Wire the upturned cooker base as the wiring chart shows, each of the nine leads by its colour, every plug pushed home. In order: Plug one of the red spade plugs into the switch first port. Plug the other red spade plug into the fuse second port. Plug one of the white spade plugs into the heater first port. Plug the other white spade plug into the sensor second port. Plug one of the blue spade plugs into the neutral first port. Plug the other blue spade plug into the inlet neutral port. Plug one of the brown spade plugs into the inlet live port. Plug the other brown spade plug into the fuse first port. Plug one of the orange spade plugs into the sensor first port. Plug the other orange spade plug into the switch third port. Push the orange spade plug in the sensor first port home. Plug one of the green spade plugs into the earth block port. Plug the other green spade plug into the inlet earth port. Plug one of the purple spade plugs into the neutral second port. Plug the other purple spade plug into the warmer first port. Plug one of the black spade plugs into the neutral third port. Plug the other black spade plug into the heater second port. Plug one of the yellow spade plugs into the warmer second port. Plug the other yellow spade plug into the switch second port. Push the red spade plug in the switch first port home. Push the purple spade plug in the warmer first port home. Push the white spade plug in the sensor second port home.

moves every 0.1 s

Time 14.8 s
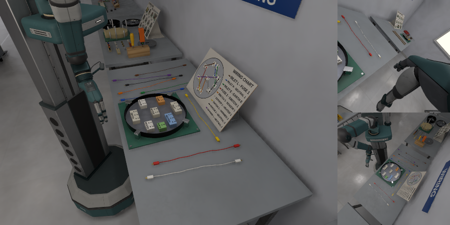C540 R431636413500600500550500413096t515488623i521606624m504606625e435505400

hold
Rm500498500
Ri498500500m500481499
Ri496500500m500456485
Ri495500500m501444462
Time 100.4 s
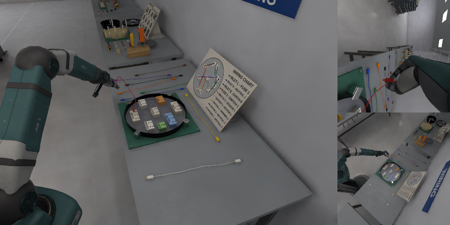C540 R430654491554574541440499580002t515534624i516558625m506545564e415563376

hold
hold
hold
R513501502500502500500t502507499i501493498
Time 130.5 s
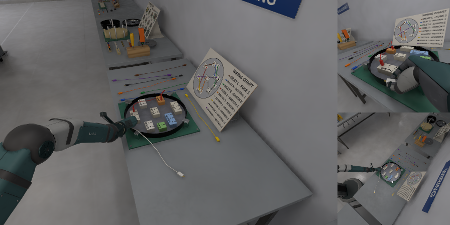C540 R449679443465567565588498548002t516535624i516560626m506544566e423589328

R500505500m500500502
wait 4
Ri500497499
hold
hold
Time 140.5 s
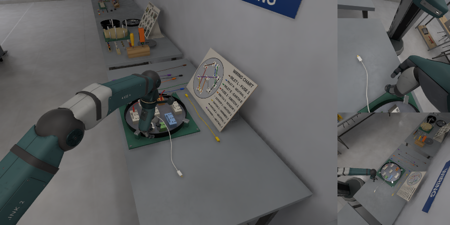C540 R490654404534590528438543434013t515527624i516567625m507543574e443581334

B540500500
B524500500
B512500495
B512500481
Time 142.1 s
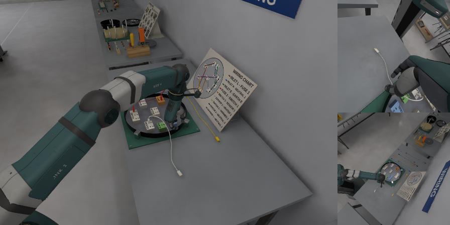C540 R515654413537590523430543443013t515527624i516567625m507543574e459581351

R501504491497501502500
R502508479494503504500
R503515465491504508500
R502519455488505510500
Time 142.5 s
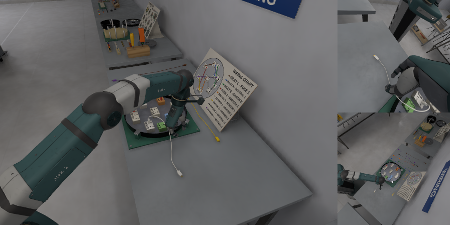C540 R516658403531594513425532443013t515527624i516567625m507543574e461582350

R501523450486506512500
R500523450486507513500
R498525453486507513500
R497527459488506512500
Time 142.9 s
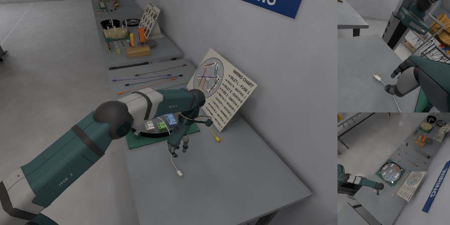C540 R515668382514599492416508446013t515527624i516567625m507543574e468586346

R498530473492504508500
R499530486496502504500
R499525495
R500518499
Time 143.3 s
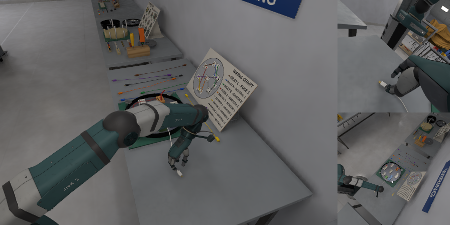C540 R514679376508599487414500449013t515527624i516567625m507543574e472594345

R500510500
hold
hold
hold
hold
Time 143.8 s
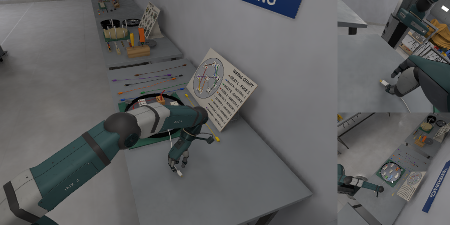C540 R514681376508599487414500449013t515527624i516567625m507543574e472595345

R501506499500501500500t500502500i499497500
R501511498t500506499i500495499m500501499
R501516497t500502500i500498500m500501500
R501516498500501500500t501508498i501493498m500500499
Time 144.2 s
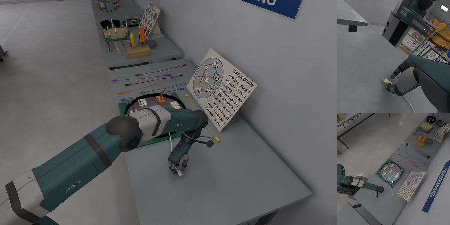C540 R515686375508599487414500449008t515530624i516564625m507544574e473598345

R501514499t500498501i500502501m500500501
R500510500t501506499i501494499m500500499
R500505500t499496501i499504501m499500501
hold
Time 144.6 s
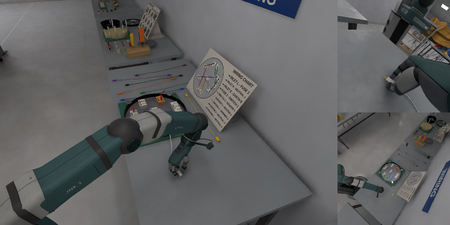C540 R515688375508599487414500450004t516533623i516561624m506544574e473600345

Rt499494501i499505501
Rt499494502
Rt499499502i499500502
Rt500501501i500499501
Rt500502501i500497501
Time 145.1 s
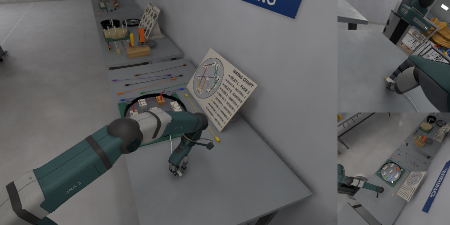C540 R515688375508599487414500450003t515534624i516561626m506543575e473600345

Rt500504500i501495500
Rt500505500i500499500
Rt500504498i501496498m500500499
Rt500508497i501491497m500500497
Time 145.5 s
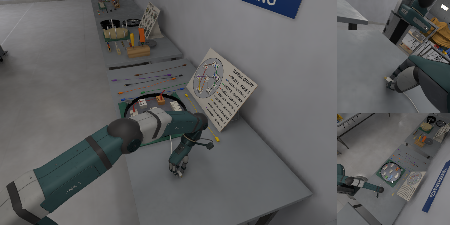C540 R515688375508599487414500450002t515535624i516560625m506544574e473600345

Rt501511496i502487496
Rm501500497
Rm501500497
Rm500500497
hold
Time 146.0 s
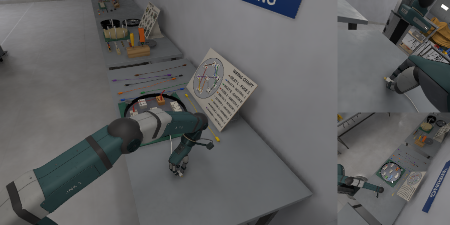C540 R515688375508599487414500450001t515535624i516558625m506544569e473600345

Rm500500497
hold
R500503500
R500500500m500500497
R500493500
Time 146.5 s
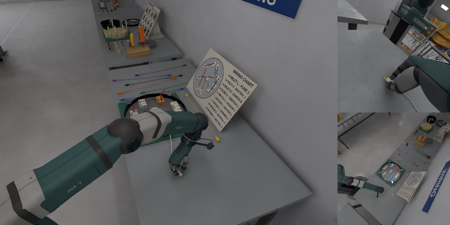C540 R515688375508599486414500450001t515535624i516558625m507544567e473600345

R499485502
R495478510500498500500t501508498i501493498m500501498
R490478520500495500500t501505499i501496499
R483482532500493500500m500501500
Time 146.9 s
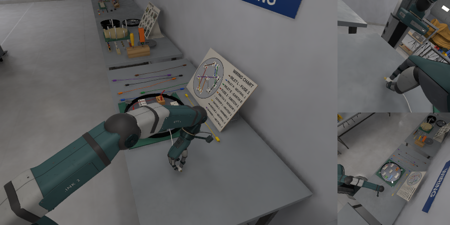C540 R513680379508599487415500447002t515535624i516559626m507545564e471596347

R478488539500492500500m500500501
R477491538499494497500i500495498m500499502
R480492532499499494500t500507498i500494498
R486492520499507489500t501508498i501493498m499500500
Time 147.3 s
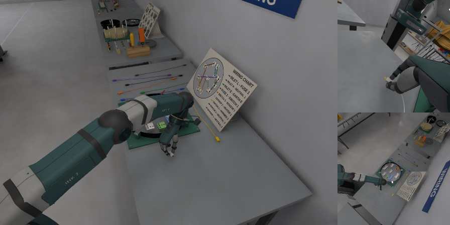C540 R505676394513598486419503441002t516535624i516559625m507544565e464600354

R492493511500514485500t501505498i501495498m500500499
R494493506501518483500t501506498
R494493506501520483500t501507498i501493498
R493493506502521484500t501508498i501492498
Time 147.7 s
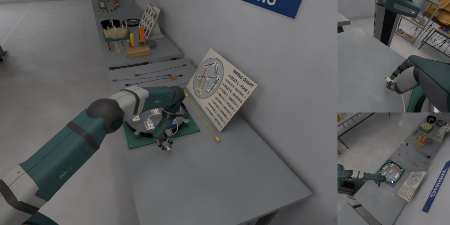C540 R502673398532593481411523461002t516535624i516559625m507544565e459589355

R493493506503521484500t501507498i501493498m500501499
R492493506503521485500t500505499i500494498
R492493507504522486500t501506498i501493498
R491493508504522487500i500494498
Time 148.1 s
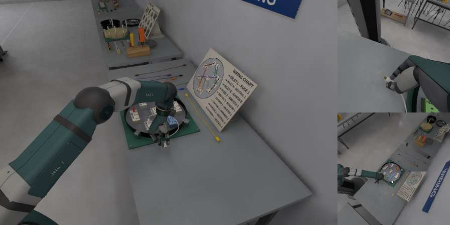C540 R498670400544586473410543491002t516535624i516559625m507545564e455580353

R490493508505522488500t501505499i501495499m500499501
R490493508506522489500t500505499
R490493508507523489500i501494498m500499502
R489493509507523490500i501495498
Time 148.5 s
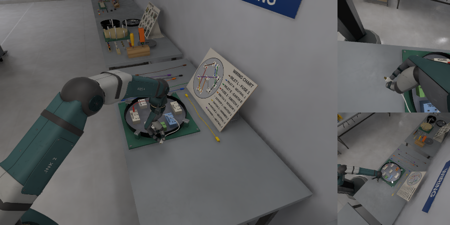C540 R494667404548580464421557522002t516535624i516559626m507544565e450572351

R488492510508523491500i501494498
R488492511508523492500t501507498i501493498
R487492511509524493500t501508498i501492498m500501499
R486492512510524494500t501510497i501491497m500501498
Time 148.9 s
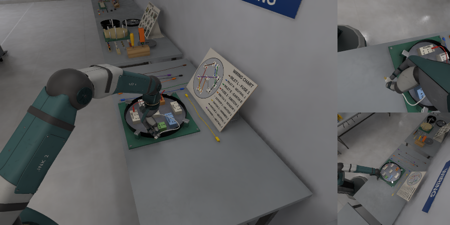C540 R489664408544580458440561553001t516535624i516559625m507544565e446565349

R486492512510523495500t501511497i501490497
R486492512511523496500t501511496i502489496m500500498
R486493513511523497500
R485492514512523498500
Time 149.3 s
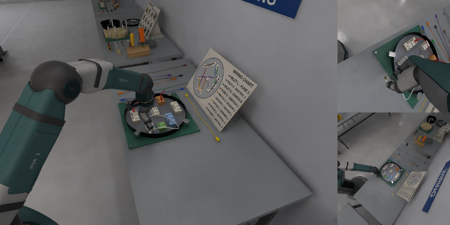C540 R483661413534584457466553578001t516536624i516558625m507545563e441559346

R485493515512523499500
R484494515513523500500
R484494515513523501500
R485494515514522502500
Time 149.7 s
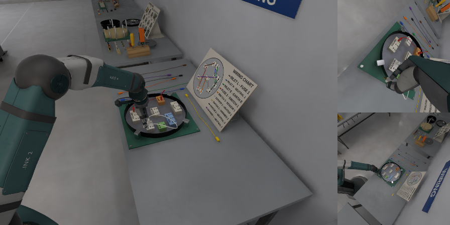C540 R476659419520591464494538592001t516536624i517558625m507545563e437554343

R485495516514522503500
R484498516514522505500
R484499516515521506500
R484500515515520506500
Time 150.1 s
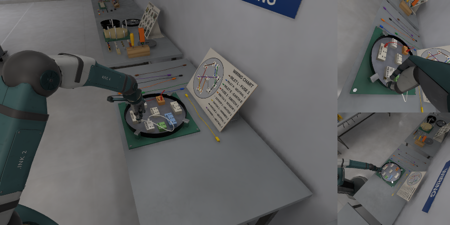C540 R469658426505598479522519596001t516536624i517558625m507545563e434552342

R484500515515520507500
R485501515515520508500
R485502515516519509500
R485502514516518510500
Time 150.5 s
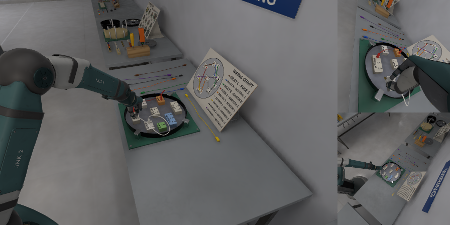C540 R463658434491600501547503588001t516536624i517558625m507545563e432550341

R485502513516518511500
R485502513516517512500
R485503512516516513500
R485505511516515514500
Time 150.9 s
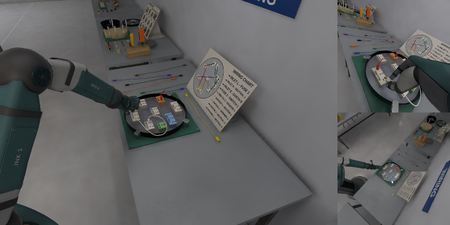C540 R456658440478594527567494574001t516536624i517558625m507545563e430551342

R486506510516515514500t501507498i500493498
R487507509517514515500t501506498i500494498
R487509508516513515500t501505499i500495499m500500501
R487513506515511515500m500500502
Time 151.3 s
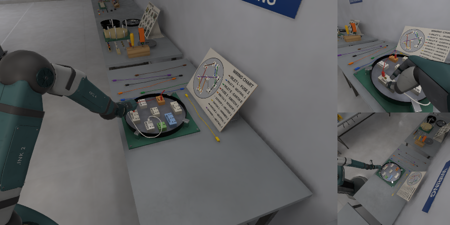C540 R450661445468579553582495557002t516535624i516559626m507545563e429554346

R490517505513509513500t501505499
R494525503508506509500i501494498
R497531501m500500501
R499527500501501501500i501495498
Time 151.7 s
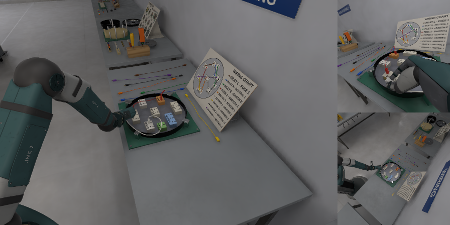C540 R447670447464567565587500549002t516535624i516559626m507545565e430561353

R500519500m500500501
R500509500
R500503500500500500500
hold
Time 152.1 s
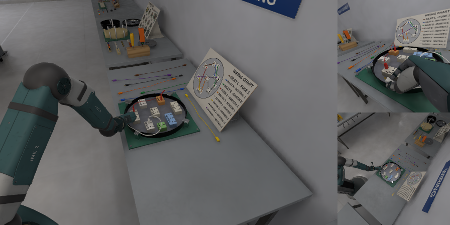C540 R447675447464567565587500549002t516535624i516559625m507545565e430565356

hold
R500506499500499499500t500504499i500496499m500499501
R499511499501499498500m500499502
R499511499501499498500
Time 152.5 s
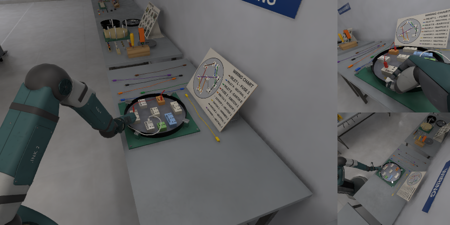C540 R447677447464567565587498549002t516535624i516559625m507544566e431567357

R500508499
R501505500
R500505500
hold
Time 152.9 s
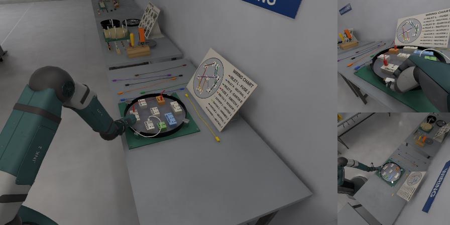C540 R447679446464567565587497550001t516535624i516559625m507544567e431569358

hold
Rt499503499m500500501
hold
hold
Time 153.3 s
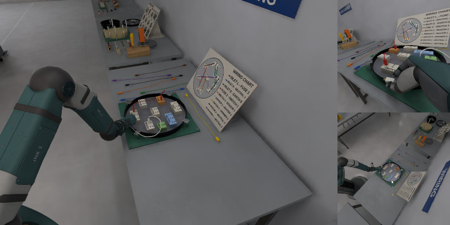C540 R447680446464567565587497550002t516535624i516559625m507544568e431569358

R500491500t500507498i501493498
R500481500500499499500t500509497i501492497m500501498
R502471502498496494500i501491497m500500497
R505468505496492487500
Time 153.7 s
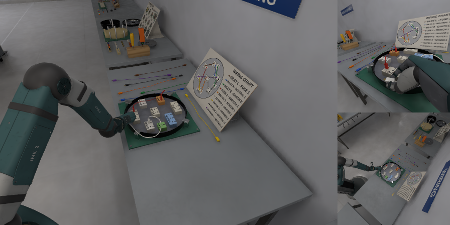C540 R447673447465569564586495552001t516535624i516559625m507544567e430564355

R510474510492486477500m500500497
R515482513489480467500
R519487514487476462500
R521489514486475461500t501511497i502490497m499501499
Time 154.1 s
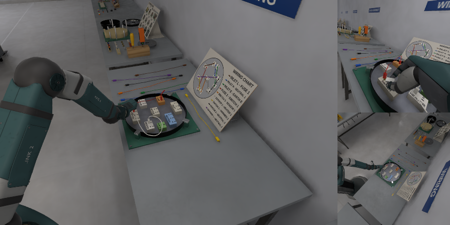C540 R454666451484587546562473573001t516535624i516559625m507544564e430560351

R524490513486475461500t501513496i502488496
R526491513486475462500t501514495i502486495
R527491513485475462500t501516495i502483494
R528492514485474462500t501518494i503482493
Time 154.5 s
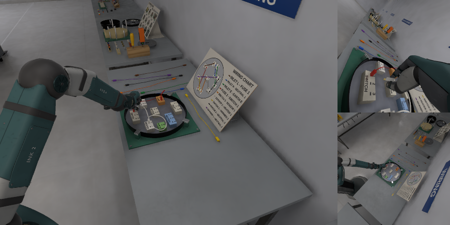C540 R465662455522594527515469594001t516536624i516558625m506545563e432561352

R529492515486474462500t502518493i504481492
R529495514486475464500
R523504512488480471500
R516516508492485480500
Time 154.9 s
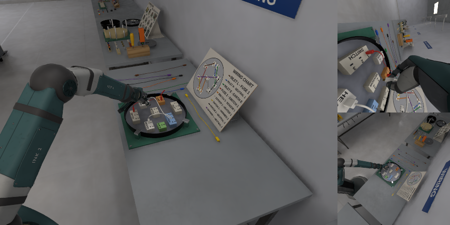C540 R478660461557579524471492595000t515536624i520558625m506545563e435566355

R508526505496492489500
R505530502
R507524502500501500500t504513496i498487495m500500499
R511514504t504508498i497492497
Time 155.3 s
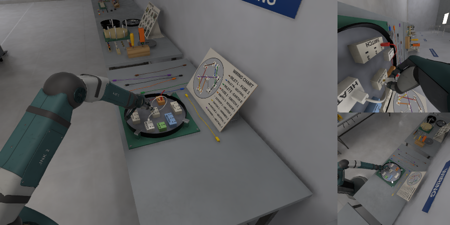C540 R481671463562574525465498594000t514536624i519558625m506545563e437574359

R512506504500501500500
R510501503500501500500t500509497
R506500501501501500500t499509497
hold
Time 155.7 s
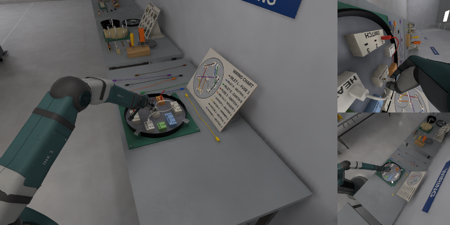C540 R485672464563574524466498594002t516535624i516558625m506545562e439577360

R500500500
hold
hold
hold
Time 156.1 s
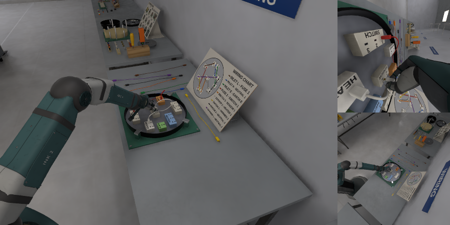C540 R485672464563574524466498594002t516535624i516558625m506545562e439577360

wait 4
R500501500501499498500
R500503500501498497500
R499505499501499498500
R500506500
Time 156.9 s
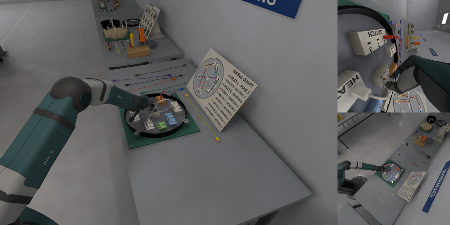C540 R485673464564572526465498594002t516535624i516558625m506545562e439578361

R500505500
hold
Rt501511497i502489497
Rt502513496i502487496
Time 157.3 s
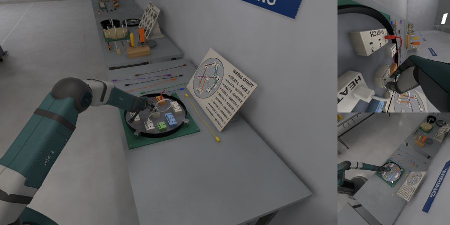C540 R485674464564572526465497594001t515535624i516558625m506545562e439578361

Rt502515495i503485495
Rt502516494i503483493
Rt502518493i503481492
Rt503519493i503480492
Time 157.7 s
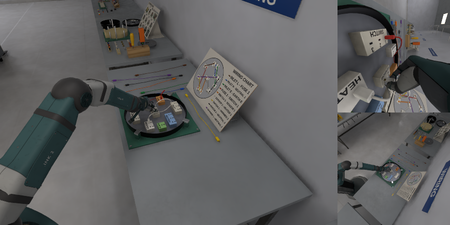C540 R485674464564572526465497594001t514536624i516558625m506545562e439578361

hold
hold
R501502499501501501500t503522491i503477490m500500501
R501502498503502502500t504526489i504473487
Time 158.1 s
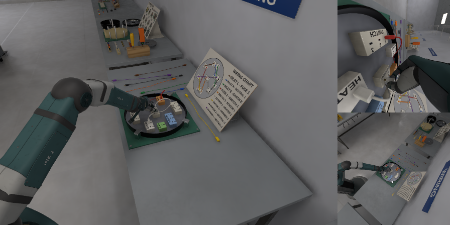C540 R485674464564572526465496594000t514537624i518558626m506545562e439578361

R501504497505503503500t504526488i503472486
R501506497505504504500
R501507497505504504500
R501508498504503503500
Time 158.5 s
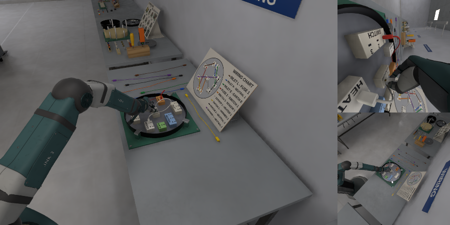C540 R485675464562573529470488595000t512538623i516559626m506545563e439579361

R501509498504503503500
R501510498503502503500
hold
hold
